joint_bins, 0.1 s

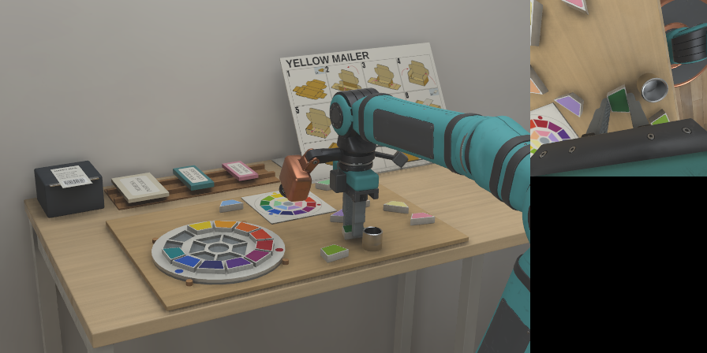R joints -19 -25 121 0 83 -84, 386 109 36, 0 0 -100, -98 -22 0, 31. Camera -981 401 667, 93 -8 -36, -9 -100 0

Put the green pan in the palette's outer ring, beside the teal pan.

122 129 125 128 130 148 0
